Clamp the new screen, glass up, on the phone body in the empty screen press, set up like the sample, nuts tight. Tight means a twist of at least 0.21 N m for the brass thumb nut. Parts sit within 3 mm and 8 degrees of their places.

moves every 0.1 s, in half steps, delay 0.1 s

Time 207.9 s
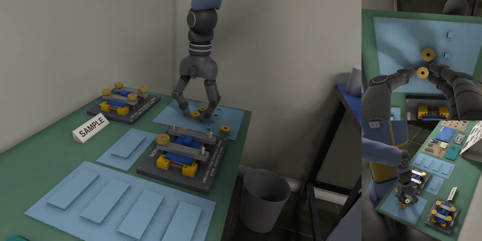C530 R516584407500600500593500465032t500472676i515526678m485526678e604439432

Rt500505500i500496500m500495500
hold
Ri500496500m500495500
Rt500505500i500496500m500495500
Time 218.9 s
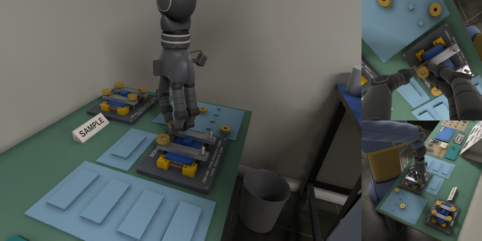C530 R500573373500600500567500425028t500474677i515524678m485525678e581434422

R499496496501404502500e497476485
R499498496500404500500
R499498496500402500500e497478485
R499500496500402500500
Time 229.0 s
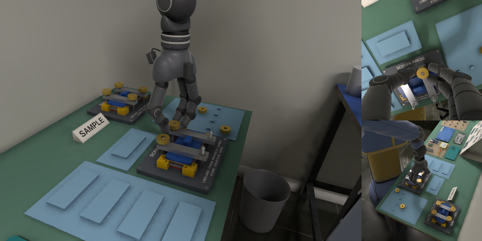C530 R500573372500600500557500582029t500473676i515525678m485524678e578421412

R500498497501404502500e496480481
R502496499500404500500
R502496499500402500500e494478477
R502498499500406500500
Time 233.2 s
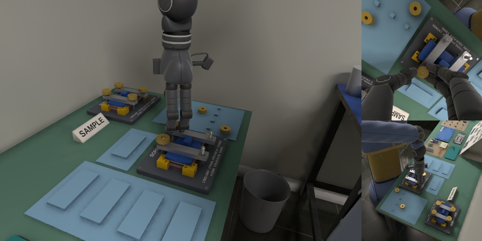C530 R501573373500600500504500400019t500478677i515519678m485520678e583441426

R500498497500600500500
R500498497499598498500e504524512
R499498496499598498500
R499498496500598500500
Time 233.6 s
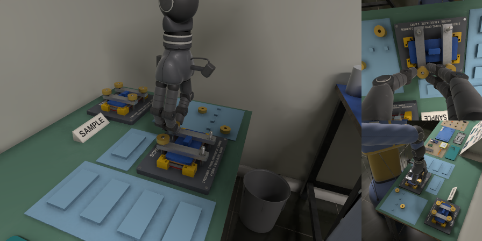C530 R501573373500600500436500423019t500478677i515519678m485520678e583445429

R499498496502598499500e501526512
R499498496502600499500e501518509
R499498496500600500500
R499498496500594500500e504520509
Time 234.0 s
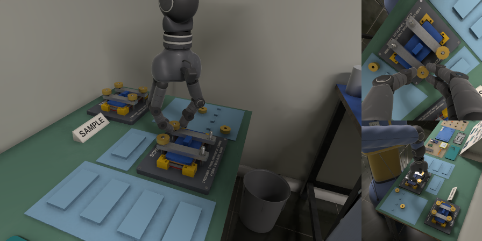C530 R501573372500600500401500486019t500478677i515519678m485520678e584450431

R498498497500582500500
R498498497500560500500
R498498497500530500500
hold
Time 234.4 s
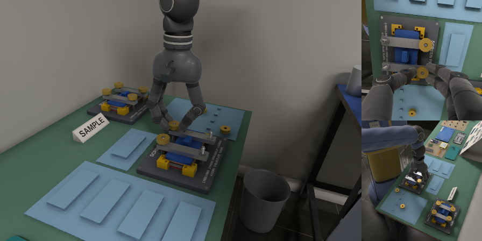C530 R501573372499600500406500535019t500478677i515519678m485520678e584453432

R499498498
R499498498500500500500
hold
hold
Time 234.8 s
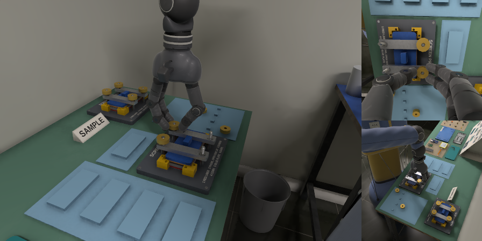C530 R501573372500600500408500539019t500478677i515519678m485520678e584453432

R499500498t500506498i500495498m500495498
Rt500501500i500499500m500499500
Rt500499500i500501500m500502500
R500496497t500498500i500503500m500503500
R500488497t500497500i500504500m500504500
R500476500500494500500t500495500i500507500m500505500
R504462509500476500500
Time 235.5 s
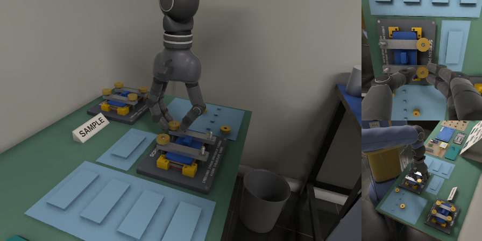C530 R501572372500600500408500539026t500474677i515522678m485523678e585452432

R510456517500454500500t500498500i500504500e531460495
R516470530500434500500i500501500
R519486538502420499500
R517500542500414500500
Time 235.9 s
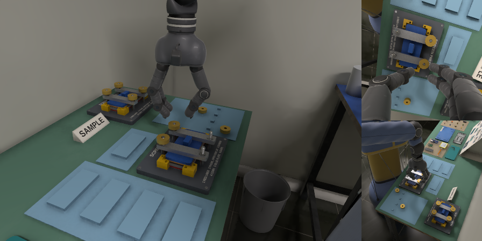C530 R503565376500600500400500509033t500471677i515527678m485526678e590446431

R517506542500414500500e535490507
R519512540501414502500e533490506
R521512539501412502500e533492506
R519514538500412500500e529498506
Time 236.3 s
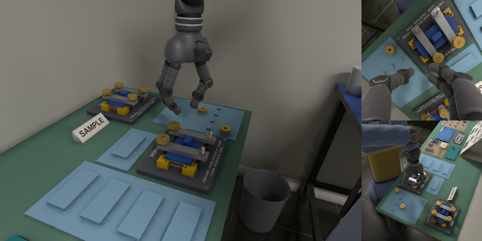C530 R508567387499600500419499441033t500471677i515527678m485527678e599443433

R519514540502414499500e526498506
R519516540503414500500e529496506
R519514540501412502500e528496505
R519514540501412502500e528496505
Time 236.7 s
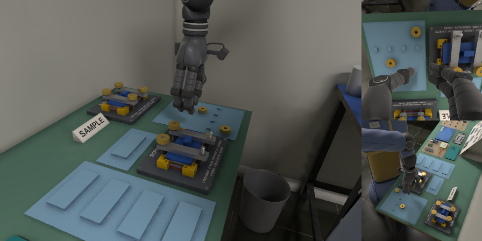C530 R512571396500600500471500404033t500471677i515527678m485527678e605441434

R519514540501412502500e527496503
R521514539501414502500e526496501
R519514538500414500500
R520516542502412499500
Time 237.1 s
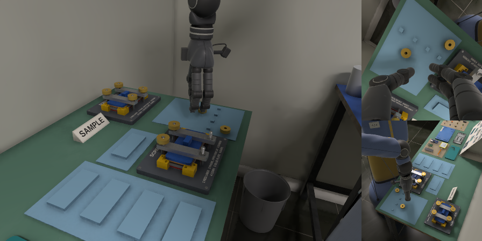C530 R516574404499600499527500404033t500471677i515527678m485527678e609440434

R521516547503414500500e521496502
R521514544501432502500e524498503
R518512536501460502500
R512508521500484500500
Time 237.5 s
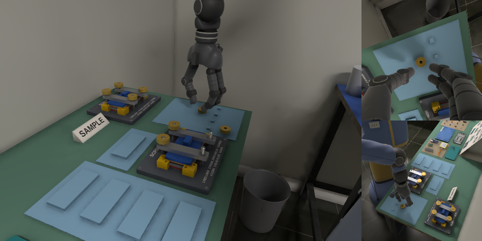C530 R521578415500600499579500438033t500471677i515527678m485527678e615439435

R505502507
R500498500502500499500
hold
hold
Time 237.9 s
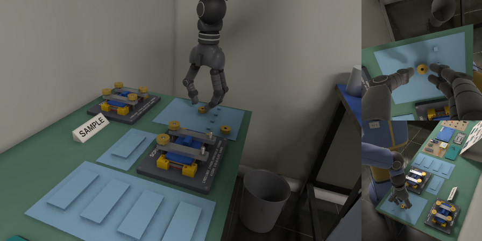C530 R522579417500600500581500441033t500471677i515527678m485527678e615440435

R500502497
R500510497
R499516498
R499516498
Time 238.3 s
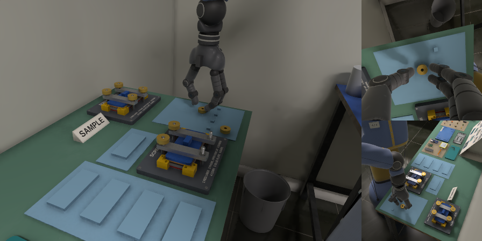C530 R523580417500600500581500441033t500471677i515527678m485527678e615440435

R499514498
R500512497
R500506497
hold
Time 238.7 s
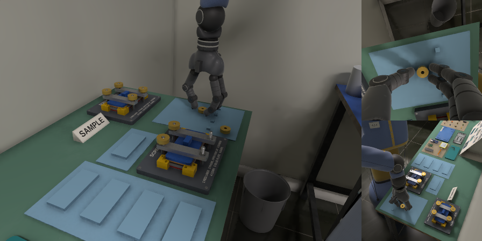C530 R522584417500600500581500441033t500471677i515527678m485527678e614443436

hold
Rt500506500i500494500m500494500
hold
Rt500507500i500494500
R500500497t500507500i500494500m500494500
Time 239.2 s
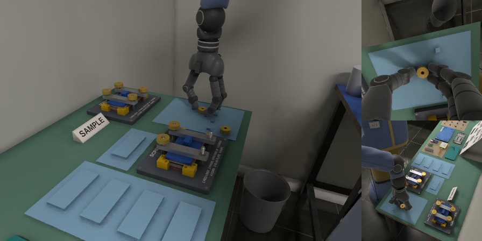C530 R522584417500600500581500441024t500475677i515522678m485522678e614443436

Rt500507500i500494500m500494500
R500500497500500500500t500503499i500494500m500499500
Rt500506498i500497499m500497499
Rt500510495i500495497m500494497
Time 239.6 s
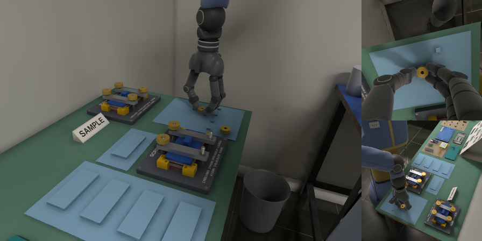C530 R522584417500600500581501441019t500477678i515518679m485520679e614443436

Rt500515494i500492496m500491496
Ri500491496m500491496
R499496496m500491497
R500488490500498500500
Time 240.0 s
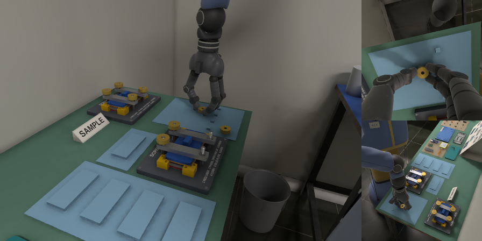C530 R522584417500600500581500441017t500479677i515518678m485519678e614443436

R500480483500492500500
R500472468500476500500e494476487
R498470452500454500500
R498470442500426500500
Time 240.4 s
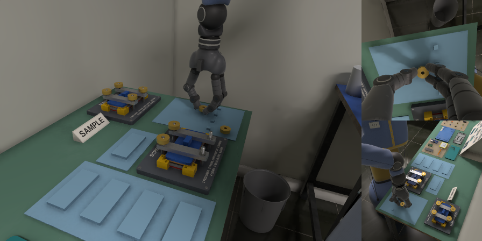C530 R523581414500600500585500448017t500479677i515518678m485519678e614440435

R500474438500406500500e482464478
R500474438500400500500e480460475
R500476438500398500500e480462475
R499476437500396500500e480464475
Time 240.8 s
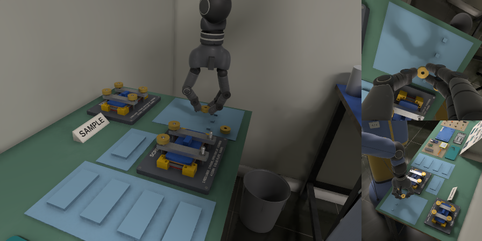C530 R523576402500600500600500508017t500479677i515518678m485519678e610431430

R500476438500398500500e480466475
R500476438500398500500e483468476
R500476438497398500500e481468474
R500476438499398498500e481468474
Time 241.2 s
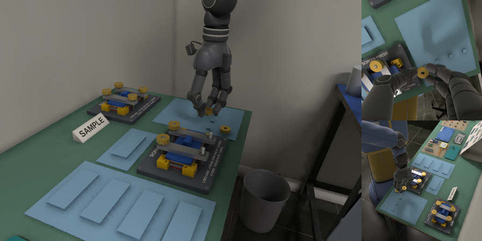C530 R523571387500600501559500581017t500479677i515518678m485519678e604421422

R499478437500398500500e481468474
R499478437500398500500e480470472
R500480438497402500500e480474472
R500486438497416500500
